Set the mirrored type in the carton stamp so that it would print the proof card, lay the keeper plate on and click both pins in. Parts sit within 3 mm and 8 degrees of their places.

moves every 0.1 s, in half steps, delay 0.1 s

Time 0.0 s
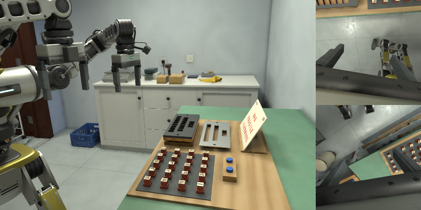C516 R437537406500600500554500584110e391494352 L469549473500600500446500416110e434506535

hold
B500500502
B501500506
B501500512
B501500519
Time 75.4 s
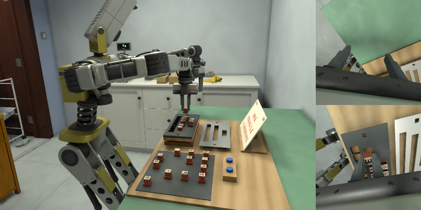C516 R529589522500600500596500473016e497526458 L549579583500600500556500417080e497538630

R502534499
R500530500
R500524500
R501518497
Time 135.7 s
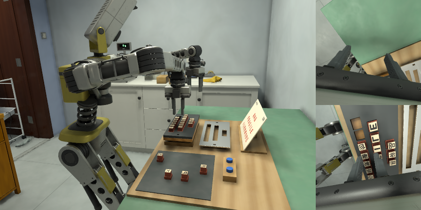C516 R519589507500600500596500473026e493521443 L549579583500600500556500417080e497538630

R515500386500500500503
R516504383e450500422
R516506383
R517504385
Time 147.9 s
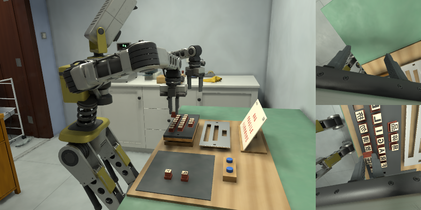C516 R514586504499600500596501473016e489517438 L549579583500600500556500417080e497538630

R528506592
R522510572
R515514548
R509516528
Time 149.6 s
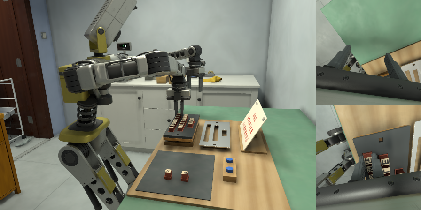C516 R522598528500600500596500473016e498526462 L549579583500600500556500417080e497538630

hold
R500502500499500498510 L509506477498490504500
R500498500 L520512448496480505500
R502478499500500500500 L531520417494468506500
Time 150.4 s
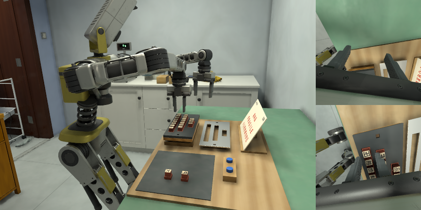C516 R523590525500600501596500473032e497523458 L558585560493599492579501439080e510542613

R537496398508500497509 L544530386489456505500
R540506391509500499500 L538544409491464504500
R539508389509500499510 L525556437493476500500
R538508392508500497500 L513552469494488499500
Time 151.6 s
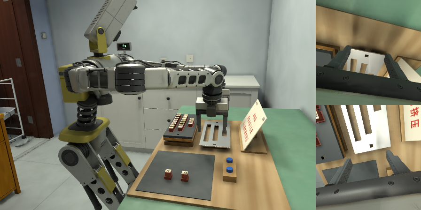C516 R547593458505598520596500473080e479532417 L569601531494598480596500472080e517550589

R503532493e501508502
R500516500
hold
hold
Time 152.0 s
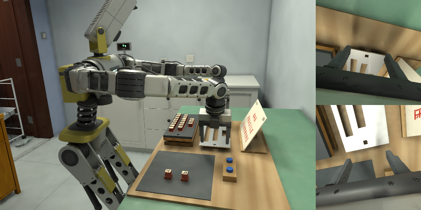C516 R548600455505598520596500473080e479535418 L569601532494598480596500472080e518550589

R499520503 L501518497e501500497
R499538506 L499538496
R501544509 L499542491
R502536511 L497536488
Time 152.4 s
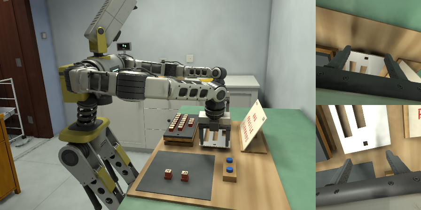C516 R548604456505598520596500473080e479537418 L569605531494598480596500472080e517551589

R503520512 L497520488
R504506514 L497506488
R504500509 L496500491
hold
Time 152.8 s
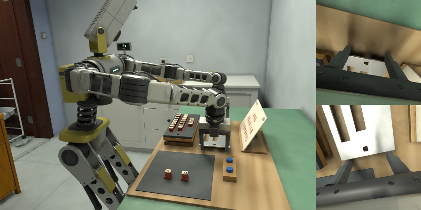C516 R549609458505598519596500473080e481539420 L569610529494598480596500472080e517553587

hold
R501476509 L496476491
R501452509 L496452491
R498434508 L493434493
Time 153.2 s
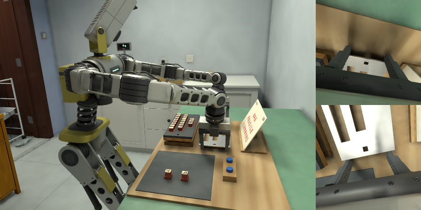C516 R549608458505598519596500473080e481538420 L569608529494598481596500473080e517553587

R489432512 L485430496
R469446518 L463446503
R446466524 L441468509e491490554
R434484527 L428486512
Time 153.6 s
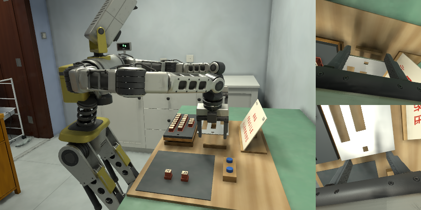C516 R545596459505598519596500473080e478532417 L565596530494598481596500473080e517548591

R430494528 L426494511
R430498528e464488471 L424500512
R430500528 L424500512
R431500530 L424500512
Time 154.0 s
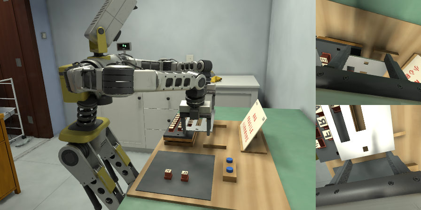C516 R530594463505598518596500473080e470530410 L550594534495598481596500473080e513549604

R434500527 L428500512
R448498523 L442500507
R465498519 L459500503
R483498514 L477498498
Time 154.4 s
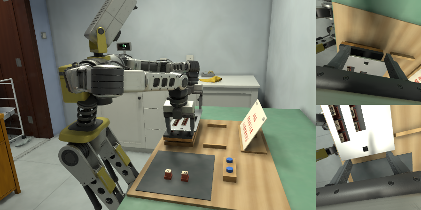C516 R516595467505598518596500473080e464529405 L536595538495598481596500473080e509550613

hold
hold
hold
R502502506 L496504491
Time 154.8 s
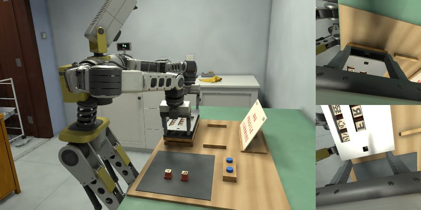C516 R514595468505598518596500473080e463529405 L534595539494598481596500473080e508550615

R502508506 L496510491
R502508506 L496512491
R500506507 L494510492
hold
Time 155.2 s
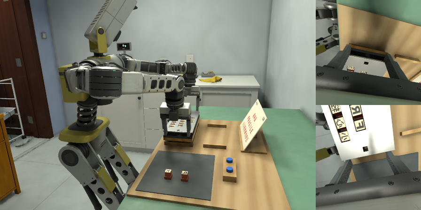C516 R514597467505598519596500473080e463530405 L534597539494598481596501473080e508551615

hold
hold
R503504508 L497504492
R503510508 L497510492
R501508504 L497508495
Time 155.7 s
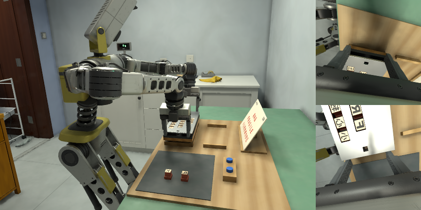C516 R514598467505598519596500473080e463531405 L534598539494598481596500473080e508552615

R501500502 L498502497
R500498500 L499498498
R499498498 L498498501
R498498497 L501498504
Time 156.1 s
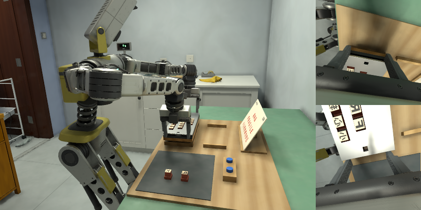C516 R514599467505598519596500473080e463531405 L534599539494598480596500472080e507552615

R498498494 L502500506500500500500
R499500491 L503500508
R498500489 L502500511
R497500492 L503500508
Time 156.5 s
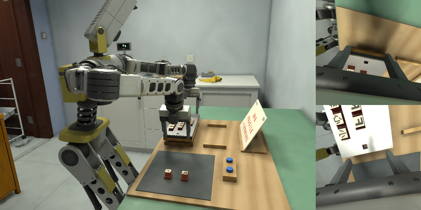C516 R514599466505598520596500473080e462531404 L534599540494598480596500472080e507552616

hold
hold
hold
R500478500 L499478503
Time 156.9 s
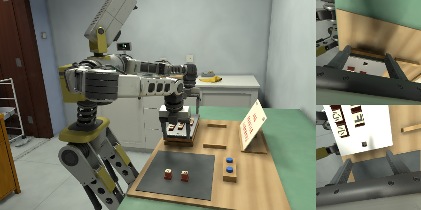C516 R513599465505598520596500473080e461532403 L534599541494598480596500472080e506552617

R505458497500500500493 L502454506500502500500
R524450479497500499500 L509438528503512498500e501464509
R547456459492500503489e511472509 L517434551508526497500
R567476443488500503500 L527448580511538495500
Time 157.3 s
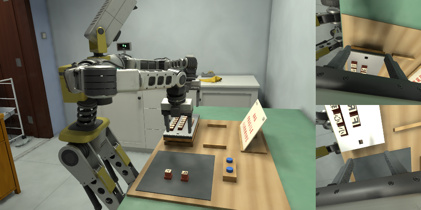C516 R517590462505598518596500473063e460529403 L536589545494598482594500466080e507548618

R581500431486500504489 L535466602513548494500
R587512425486500504500 L539476609513552494500
R587512425485500503491 L539478604513550491500
R584514424487500502500 L534482593511544491500
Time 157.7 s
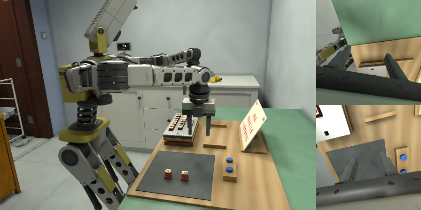C516 R535590447502600509596501473043e468527409 L543581567494600494576500435080e502542624

R580520429488500503500 L527484576507538493500
R569530442489500502500 L520488552506526494500
R552536455493500500500 L512494533504516495500
R533534470 L507498517502508496500
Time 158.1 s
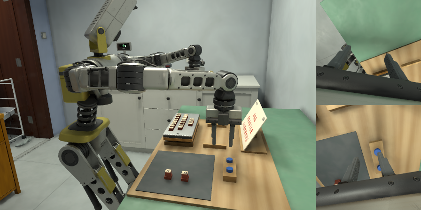C516 R551594433499600501596501473043e480530418 L549578582499600499558500419080e498540630

R518526483499500498497
R509514492
L499500498
hold
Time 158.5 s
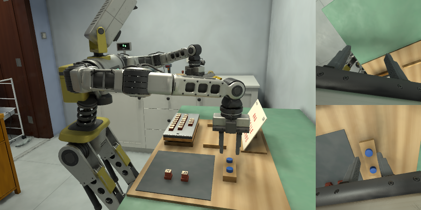C516 R555599429500600501596500473040e483534423 L549578583500600500556500417080e497540630

hold
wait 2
R501518502
R504534502
R503536501 L500500500
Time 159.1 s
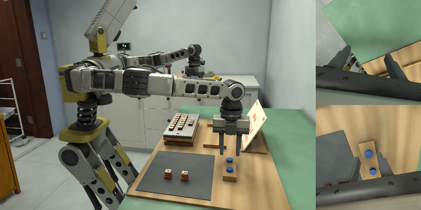C516 R555601430500600500596500473040e483535423 L549578583500600500556500417080e497540630

R500528500
R500516500
hold
hold
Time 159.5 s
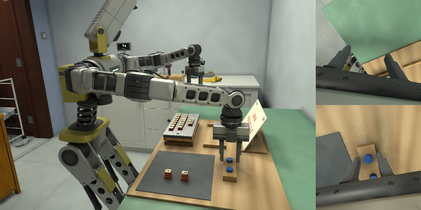C516 R555606430500600500596500473040e484538424 L549578583500600500556500417080e497540630

R500500500498500501460
hold
R500498500500500500500
hold
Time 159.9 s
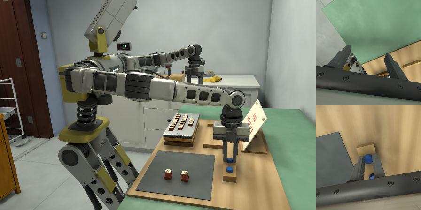C516 R555607430500600500596500473019e485538424 L549578583500600500556500417080e497540630

R500500500
hold
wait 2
R500474500
R497446502
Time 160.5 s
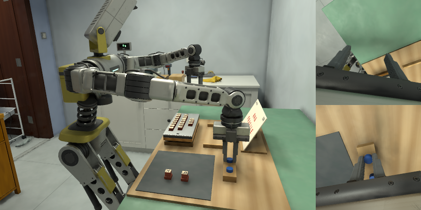C516 R555606430500600500596500473019e484538424 L549578583500600500556500417080e497540630

R486420514
R469412533e476444475
R446436560
R426472583
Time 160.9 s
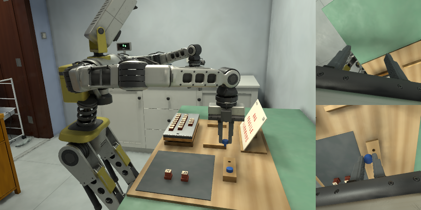C516 R550589435501600500596499473019e481529420 L549578583500600500556500417080e497540630

R417494592
R415500593
R417500595
R417502592
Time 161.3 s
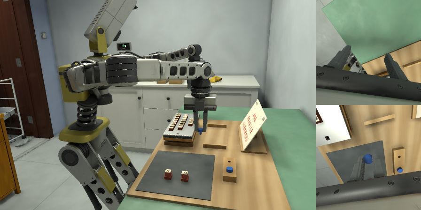C516 R532587455500600499596499473019e474524414 L549578583500600500556500417080e497540630

R426510581e501486504
R441516566e509494511
R461520546e510504508
R477522527
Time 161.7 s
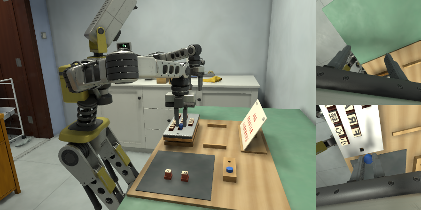C516 R517589471500600500596500473019e474522414 L549578583500600500556500417080e497540630

R491514511
R498504504
hold
hold
R502510499
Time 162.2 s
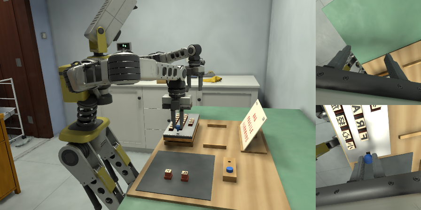C516 R515592473500600500596500473019e475523415 L549578583500600500556500417080e497540630

R500518500
R500520500
R500518500
R500518500
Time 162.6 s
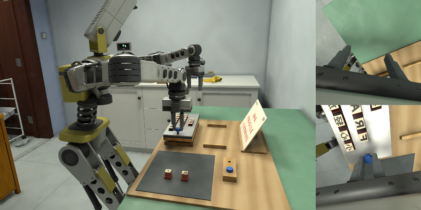C516 R515595473500600500596500473019e475525415 L549578583500600500556500417080e497540630

R500520500
R500524500
R500528500
hold
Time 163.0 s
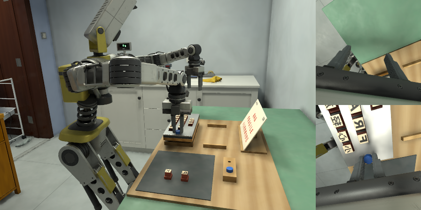C516 R515597473500600500596500473019e476526415 L549578583500600500556500417080e497540630

hold
R499514498
R499506498
R499500498
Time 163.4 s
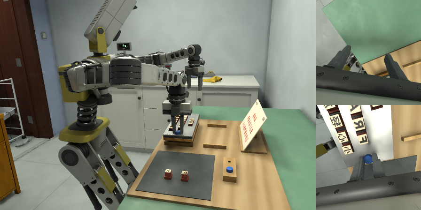C516 R515598473500600500596500473019e476526415 L549578583500600500556500417080e497540630

R500496500
R500494500
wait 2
R500496500500500500510
hold
